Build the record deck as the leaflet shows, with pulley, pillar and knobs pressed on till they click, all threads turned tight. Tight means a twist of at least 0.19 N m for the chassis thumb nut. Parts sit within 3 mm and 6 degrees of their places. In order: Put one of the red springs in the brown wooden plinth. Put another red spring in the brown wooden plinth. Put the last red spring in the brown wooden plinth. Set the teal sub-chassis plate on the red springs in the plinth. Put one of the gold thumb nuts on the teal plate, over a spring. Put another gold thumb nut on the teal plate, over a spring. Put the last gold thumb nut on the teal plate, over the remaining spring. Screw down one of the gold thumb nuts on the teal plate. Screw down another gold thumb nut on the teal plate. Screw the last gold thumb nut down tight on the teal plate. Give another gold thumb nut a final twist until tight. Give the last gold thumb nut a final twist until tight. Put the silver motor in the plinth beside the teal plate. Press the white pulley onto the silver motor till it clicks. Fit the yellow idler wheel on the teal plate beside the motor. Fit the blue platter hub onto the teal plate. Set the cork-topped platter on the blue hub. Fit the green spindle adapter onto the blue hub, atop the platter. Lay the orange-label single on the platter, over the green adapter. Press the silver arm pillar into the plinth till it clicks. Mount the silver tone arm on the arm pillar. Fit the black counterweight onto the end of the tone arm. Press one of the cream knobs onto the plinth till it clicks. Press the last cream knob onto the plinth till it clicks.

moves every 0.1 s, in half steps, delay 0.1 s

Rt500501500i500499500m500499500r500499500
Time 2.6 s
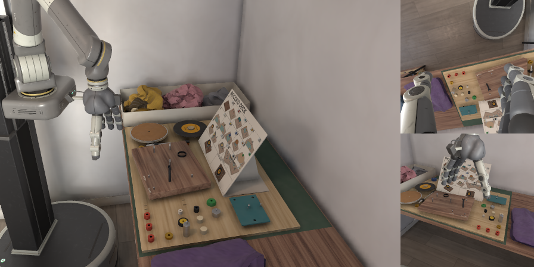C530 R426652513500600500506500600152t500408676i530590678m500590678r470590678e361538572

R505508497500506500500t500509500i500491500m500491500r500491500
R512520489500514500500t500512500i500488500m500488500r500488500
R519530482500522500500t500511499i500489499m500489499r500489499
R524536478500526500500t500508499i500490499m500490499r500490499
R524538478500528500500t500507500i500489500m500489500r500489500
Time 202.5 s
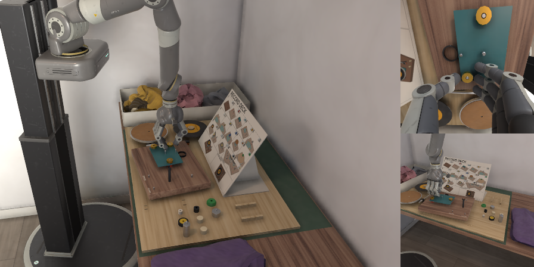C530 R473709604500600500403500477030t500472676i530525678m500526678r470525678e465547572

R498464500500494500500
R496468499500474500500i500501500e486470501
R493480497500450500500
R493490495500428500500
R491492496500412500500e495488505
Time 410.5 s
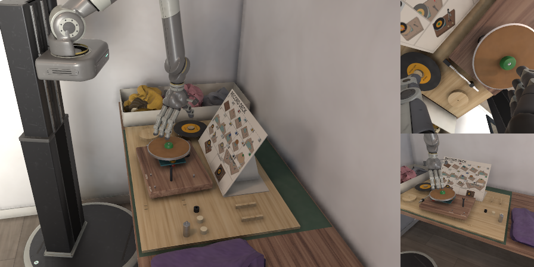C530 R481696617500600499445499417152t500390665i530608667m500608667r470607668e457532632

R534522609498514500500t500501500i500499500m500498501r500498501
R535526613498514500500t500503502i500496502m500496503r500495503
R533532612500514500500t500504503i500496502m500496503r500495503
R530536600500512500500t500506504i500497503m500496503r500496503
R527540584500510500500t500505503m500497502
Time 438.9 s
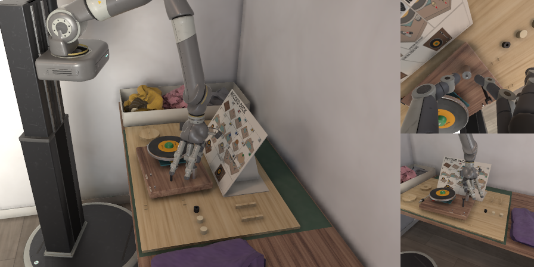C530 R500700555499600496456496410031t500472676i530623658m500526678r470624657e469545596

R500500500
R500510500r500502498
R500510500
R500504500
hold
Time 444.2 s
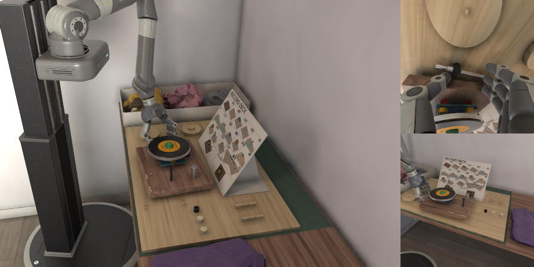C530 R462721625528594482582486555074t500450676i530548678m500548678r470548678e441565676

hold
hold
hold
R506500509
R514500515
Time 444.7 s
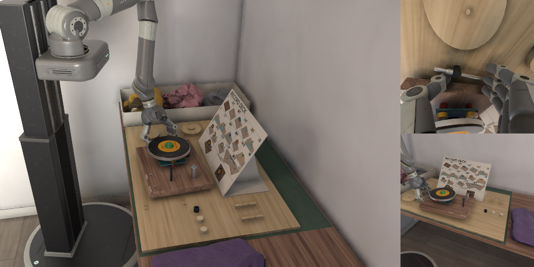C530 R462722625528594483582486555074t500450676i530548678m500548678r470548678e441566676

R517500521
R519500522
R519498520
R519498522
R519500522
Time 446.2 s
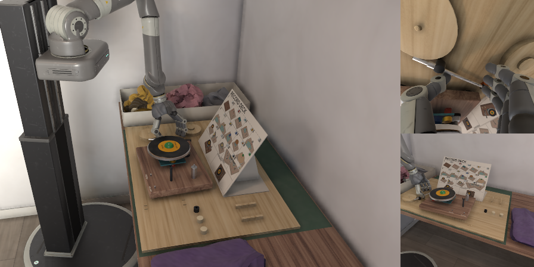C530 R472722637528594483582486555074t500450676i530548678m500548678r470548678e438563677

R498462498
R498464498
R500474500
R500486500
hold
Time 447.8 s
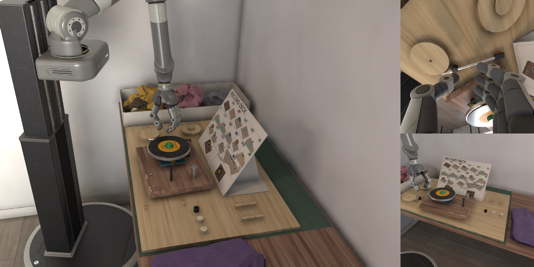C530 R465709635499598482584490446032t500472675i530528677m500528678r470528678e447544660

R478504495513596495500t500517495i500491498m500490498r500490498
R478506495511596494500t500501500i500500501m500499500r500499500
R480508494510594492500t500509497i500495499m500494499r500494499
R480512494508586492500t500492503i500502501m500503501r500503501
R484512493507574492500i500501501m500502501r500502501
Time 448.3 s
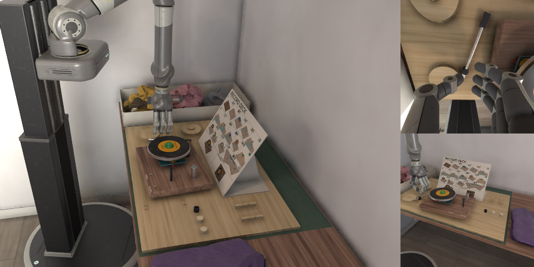C530 R460711635496600494510495401017t500481673i530522677m500521677r470521677e461543638

R487514495503558493500e543520407
R489516498503544493500e533524427
R494516499501528496500e524524452
R496512499502514498500e516518470
R498508500502506500500e507510486
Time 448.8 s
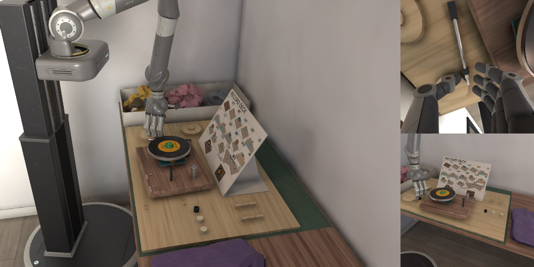C530 R457715634499600497472497404027t500474675i530525678m500524678r470524678e469548621

R498504500500502500500e503506493
Re502502498
hold
hold
hold
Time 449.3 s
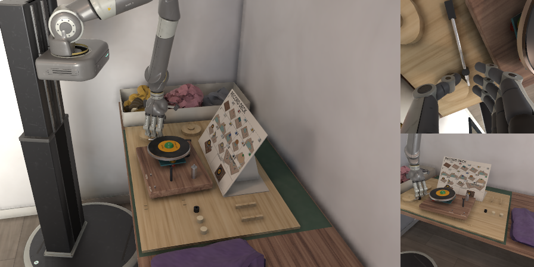C530 R457715634499600497471497404027t500474675i530525678m500524678r470524678e469549620

hold
R500514502
R501528506
R503534503
R500534502
R500526500
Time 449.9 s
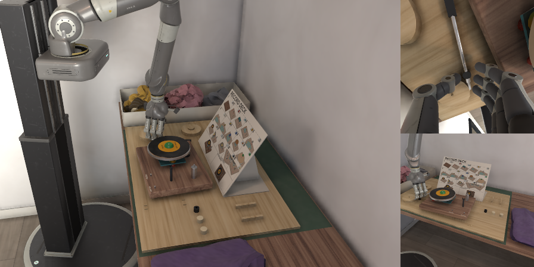C530 R457721635499600497472497404027t500474675i530525678m500524678r470524678e472557620

R500514500
R500506500
hold
hold
hold
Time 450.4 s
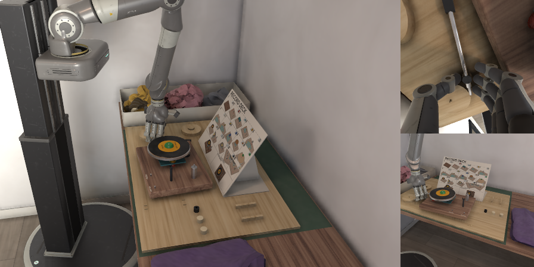C530 R457724635499600497471497404027t500474675i530525678m500524678r470524678e473559619

R499500496500490500500
R500500492500480500500
R500500492500476500500
R501500494500476500500
R501498494500480500500
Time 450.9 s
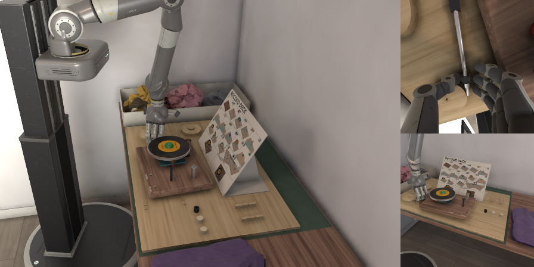C530 R457724633500600497486497401027t500474675i530525678m500524678r470524678e473559620

R499498496500484500500
hold
hold
hold
Rt500504500i500495500m500496500r500496500
hold
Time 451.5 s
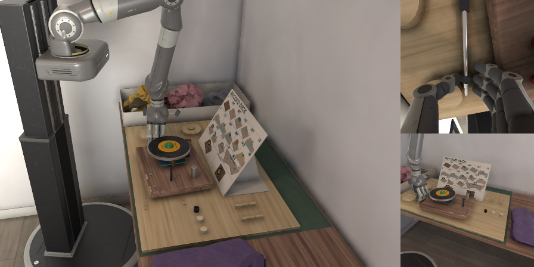C530 R458724633500600497495497400027t500474675i530525678m500524678r470524678e472558621

Ri500494500m500495500r500495500
Rt500504500i500494499m500495500r500495500
Rt500504500i500494500m500495500r500496500
Rt500499500i500495500m500501500r500495500
Ri500495500r500495500
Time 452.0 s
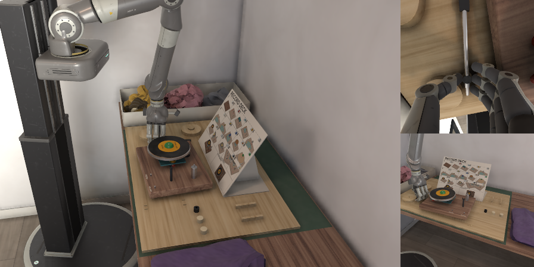C530 R457724633500600497495497400018t500478676i530516678m500519679r470517678e472558621

Ri500495500r500495500
Ri500495500r500499500
Ri500495500r500501500
Rt500502499i500499499m500498499r500499499
Rt500507498i500498499m500496499r500496499
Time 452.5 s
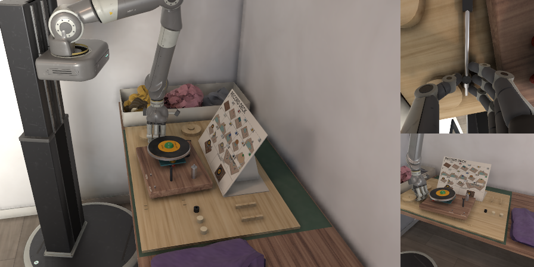C530 R457724633500600497495497400021t500476676i530510678m500521678r470515678e472558621

hold
Rt500508498i500497499m500496499r500495499
Rt500509497i500496498m500496499r500495498
R498500498t500509497i500495498
Rt500510497i500494498m500494499r500494498
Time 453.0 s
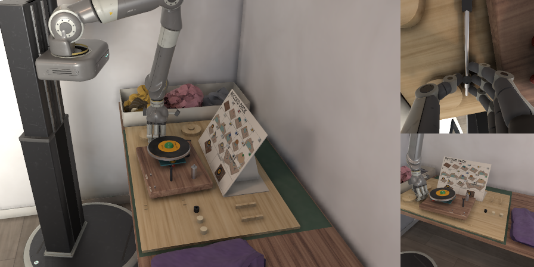C530 R457724633500600497495497400017t500478675i530510678m500519678r470513678e472558621

hold
R498500500t500511496m500494498r500494498
Rr500493498
hold
hold
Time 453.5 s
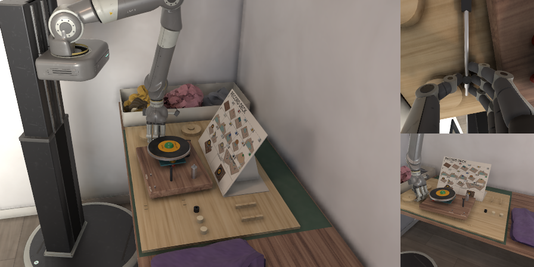C530 R457724632500600497495497400017t500478675i530510678m500518678r470513678e473558620

R498478500t500512496
R500452498500498500500i500494497r500493497
R506428490500486500500m500494498
R510416479500474500500t500513495i500493497m500493498
R519422465500458500500t500514494m500493497
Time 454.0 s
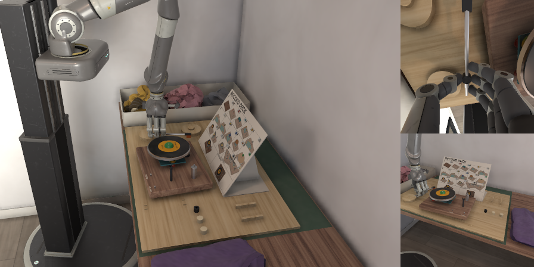C530 R458710630501600497505497400016t500478675i530510678m500518678r470512678e466543622

R525436454500444500500
R529452447500434502500t500514495r500492497
R530462442498430500500
R530470440498428500500
R532474440500426500500
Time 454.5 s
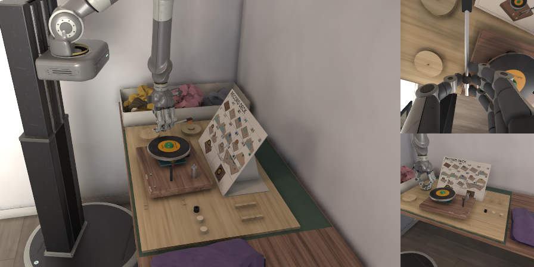C530 R466697616502600498562497422016t500478675i530510678m500518677r470513678e459529616

R534478439500426500500
R532482440500426500500
R532486440500426500500
R534488439500426500500
R534490439500426500500
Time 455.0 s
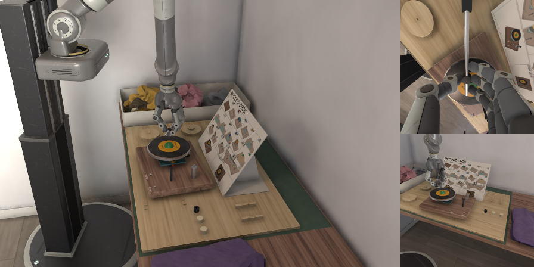C530 R474692601503600500597497475016t500478675i530510678m500518677r470513678e458525603

R534492439500426500500
R532494440500424500500
R532496440500424500500
R532498440500426500500
R534500439500426500500
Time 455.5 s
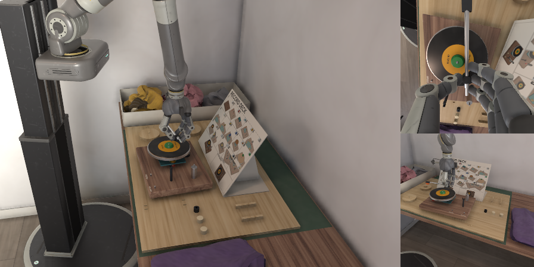C530 R484691583502600502586498552016t500478675i530510678m500518677r470513678e455526579

R534502439500424500500
R531502438502424500500
R533504437502424498500
R532506440500426498500
R533510444500428500500
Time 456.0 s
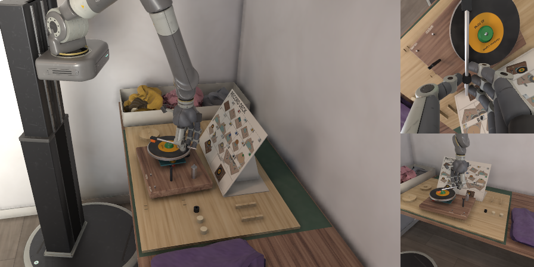C530 R492691567501600503536497593016t500478675i530510678m500518677r470513678e451532560

R532512448500432500500
R525514454500442500500
R519514465500456498500
R512512479500472498500
R506510490500486500500
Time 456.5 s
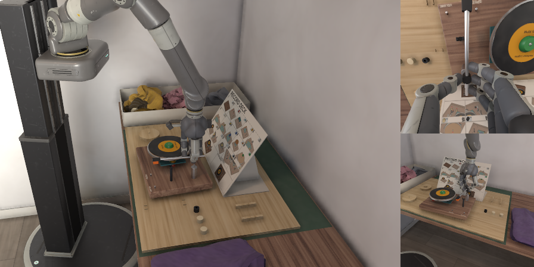C530 R499695555499600503484497599016t500478675i530510678m500518677r470513678e447542545

R501506496500494500500
R502502498
R500500500
R500500502498500500500
hold
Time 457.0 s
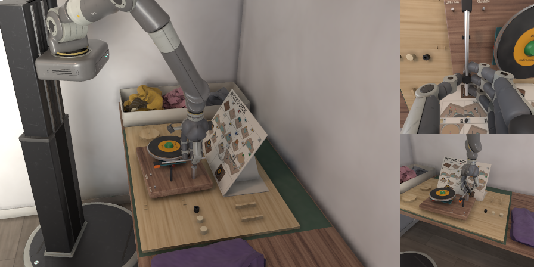C530 R499696554499600503479497598016t500478675i530510678m500518677r470513678e447544544

hold
hold
R500502500500498500500
R500506502500494500500
R501510504502494500500
R501510504502494500500
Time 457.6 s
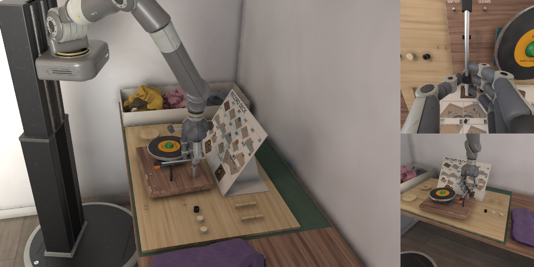C530 R499697554499600502477497597016t500478675i530510678m500518677r470513678e448544544

R500510502
R500510502
R500510500
R500512500
R500512500
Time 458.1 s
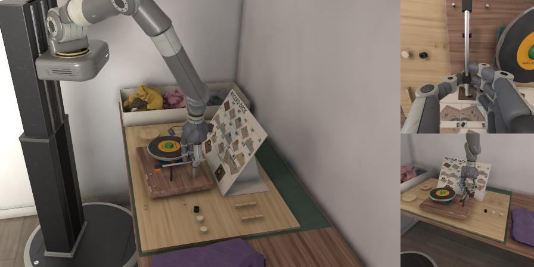C530 R500700555499600503475497597016t500478675i530510678m500518677r470512678e449547543

R500512500
R498508500
hold
hold
Rt500513496i500494498
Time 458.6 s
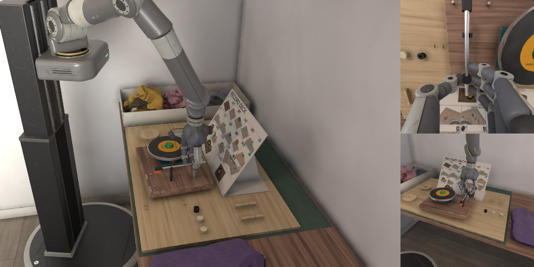C530 R500702555499600503475497597016t500479675i530510678m500518677r470512678e450548544

Rt500506498i500497499m500497499r500496499
R500502500t500499500i500501500m500501500r500501500
Rt500498500i500502500m500502500r500502500
Rt500497500i500503500m500503500r500503500
Rt500496500i500504500m500504500r500504500
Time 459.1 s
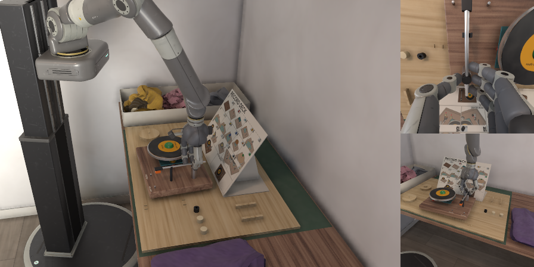C530 R500702555499600503475497597021t500476676i530512678m500520677r470514678e450549544

Rt500492500i500512500m500507500r500512500
Rt500495500i500514500m500505500
Rt500498500i500511500
hold
hold
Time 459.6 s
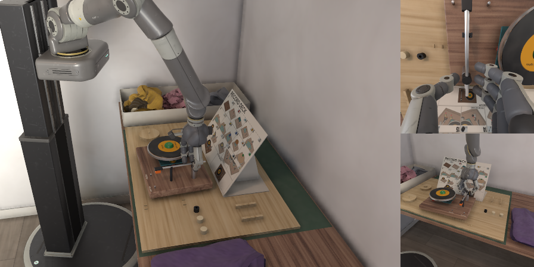C530 R500702555499600503475497597032t500471676i530526678m500526678r470526678e450549544

Rm500500501
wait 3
R500486500
R500466500
R498458500
R498466500
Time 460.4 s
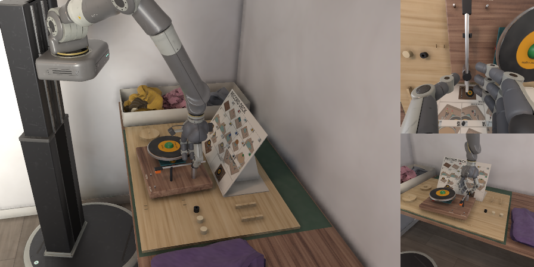C530 R500697555499600503475497597032t500471676i530526678m500526678r470526678e448546544

hold
R500506500
R500514500
hold
R500500500
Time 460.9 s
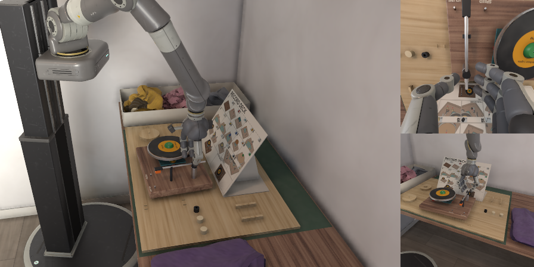C530 R500696555499600503475497597032t500471676i530526678m500526678r470526678e447544544

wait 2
Rt500496502i500507502m500504501r500507502
Rt500480506i500529505m500521504r500529504
Rt500462506i500569497m500543504r500569496
Rt500448501i500580484m500555499r500580484
Rt500453495m500545495
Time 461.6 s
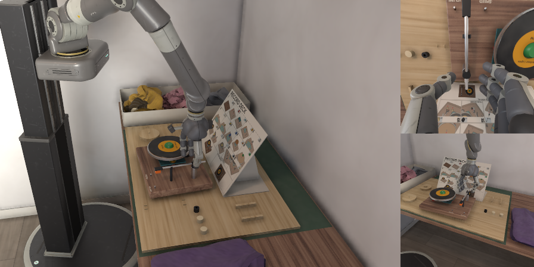C530 R499696555499600503475497597067t500455681i530556684m500546683r470555683e447544544

Rt500469494i500529485r500531484
Rt500483495i500516489r500515489
Ri500512491r500511491
Rt500497499i500509493m500499500r500508493
R500490498500506498500t500508499m500491500r500505496
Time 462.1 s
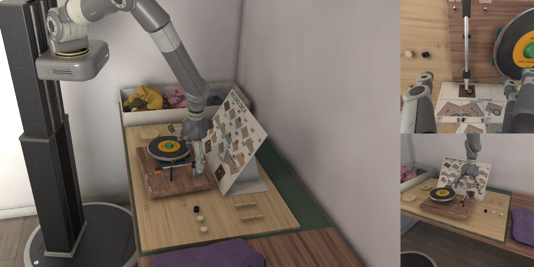C530 R499696555499600503475497597152t500409677i530620661m500590678r470620661e447544544

R501476494501514496500t500512500m500488500
R501472487501524494500t500510499m500489500
R500478482502534491500t500508499m500489500
R500484480502540489500t500507499m500489500
R500490480501542487500t500507500m500489500
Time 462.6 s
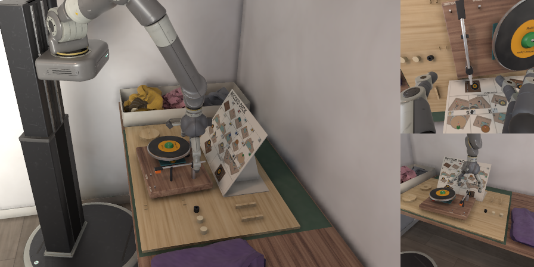C530 R500690552506600504496497600129t500421676i530625657m500574679r470625656e443537544

R501492477499544488500t500507500m500489500
R500496480497544488500t500507500m500489500
R502498479497542488500t500508500m500489500
R500502482497542488500t500508500m500489500
R500502480495544489500t500508500m500489500
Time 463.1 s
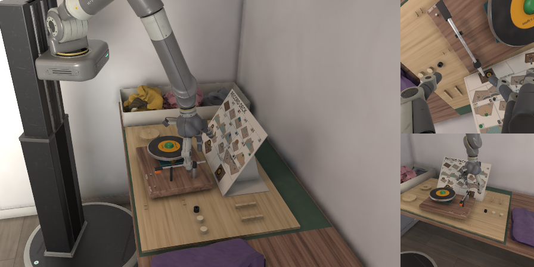C530 R500689546516599499533496594105t500430676i530625657m500559678r470625657e444533550

R500504480494544489500t500509500m500488500
R502504481492542492500t500509500m500488500
R502504481492542492500t500510500m500488500
R502506479490542492500t500510500m500488500
R502506479490542492500t500509499m500487499
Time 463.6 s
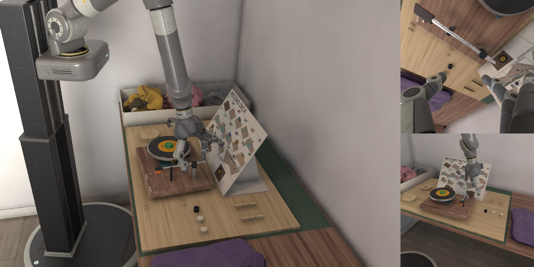C530 R501690540523596486568495573076t500442677i530625657m500542678r470625657e455531569

R504508481488542492500t500510499m500487499
R504510481489542494500t500511500m500494500
R504510481489542494500t500512500m500495500
R502512481487544495500t500512500m500497500
R502514481487542497500t500512500
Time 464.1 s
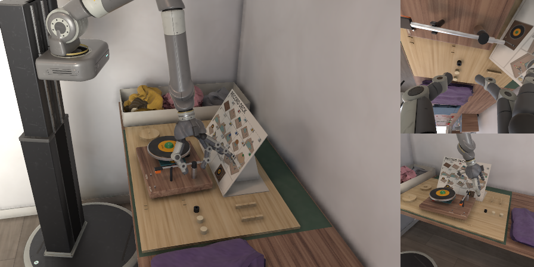C530 R501692534520593468591494540048t500456676i530625657m500528678r470625657e465538590

R504516483487542499500t500512500
R502518481487542499500t500501500m500498500
R504518483488542501500t500504499i500498501m500491498r500497503
R504518483488542501500t500505500i500500499m500499500r500500501
R504520481488540501500t500506499i500500499m500495499r500499501
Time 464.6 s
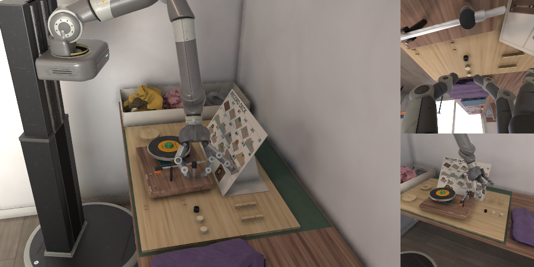C530 R502696528505588453600494501033t500467676i530624658m500523678r470624657e472553608

R504524481488540503500t500511497i500495504m500489496r500495504
R504524481489540505500t500501500i500501500m500501500r500500499
R504526481489538505500t500500501m500507502r500503497
R504530479489538505500m500510503r500507494
R504534481489538505500i500501499r500507494
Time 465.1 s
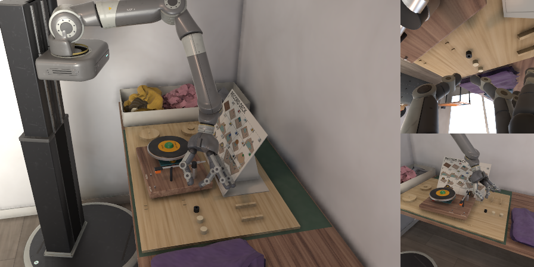C530 R503703522481582446591495460024t500474675i530624657m500521677r470618662e477578616

R504538481491534504500r500503497
R504542483493528504500r500504496
R503546487495524503500r500502498
R500540492497516503500i500502498
R499528496
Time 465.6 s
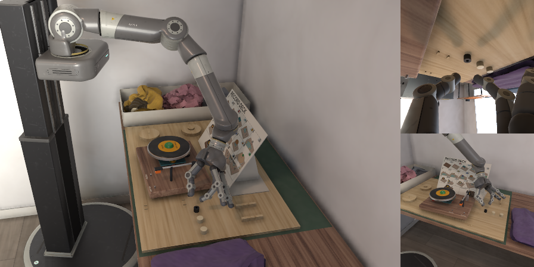C530 R504714518462576448576494436028t500473676i530623659m500524678r470624657e477599607

R500514500
R500506500i500503497
hold
R500500500
hold
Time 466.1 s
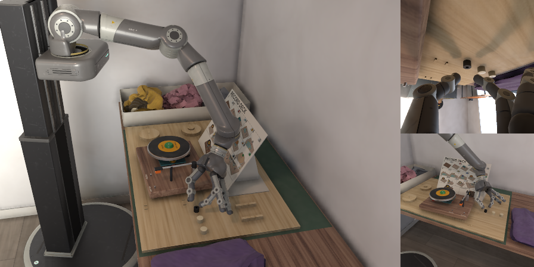C530 R504717518461576448576494435028t500473676i530623659m500524678r470625657e477600607

hold
R500502500
R500514500
R500524500
R498530500
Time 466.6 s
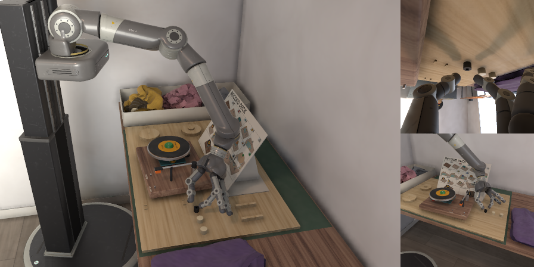C530 R504719518462576448576494435028t500473676i530623659m500524678r470625657e477601606

R498530500
R498522498
R500514500
hold
hold
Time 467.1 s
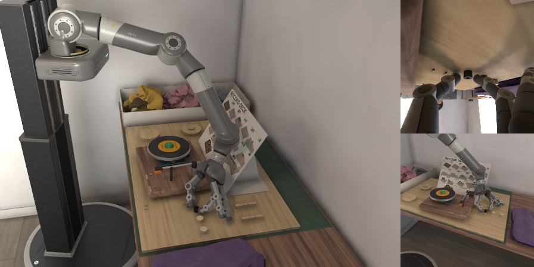C530 R503724518461576448576494435027t500473676i530622659m500524678r470625657e476607604

R502506500
hold
Rt500504500i500502498m500496500
R502506500500500500500t500505500m500495500
R502504500502500500500
R502504500502500500500t500505500m500495500
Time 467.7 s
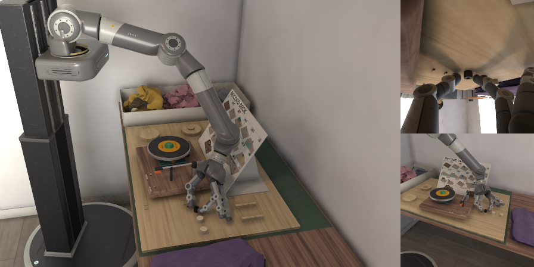C530 R503724518460576449576496435023t500475676i530622660m500521678r470625657e476607603

Rt500505500m500495500
Rt500505500m500495500
Rt500501500m500499500
R502504498t500505498i500502498m500493497r500498502
Rt500509496i500498501m500487494r500493506
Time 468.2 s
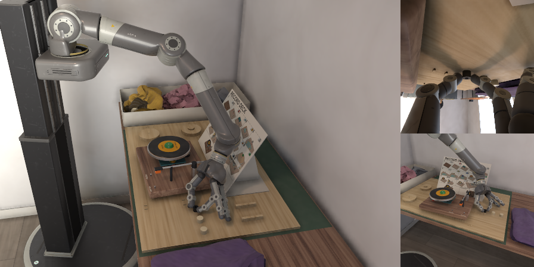C530 R503724518460576449576496435017t500477677i530621660m500518679r470625657e476607603

Rt500513495i500494505m500483493
R502500498i500493506r500492506
R502486498i500494504r500492506
R501470494t500510496i500494504m500487495r500492506
R505464478t500506498i500495503m500492497r500492505
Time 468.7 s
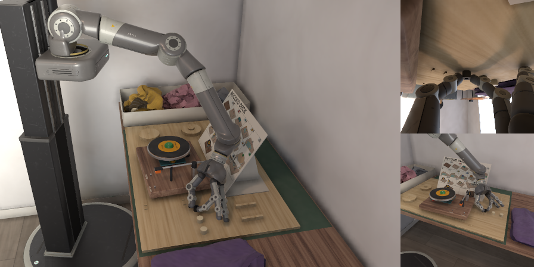C530 R504724518460576449576496435014t500478676i530613667m500516677r470616664e476606603

R508472461t500505498i500494504m500494498r500492505
R511486448i500494503r500492505
R511498448r500492505
R508504461i500497501r500493504
R505504476t500505499i500496502r500496502
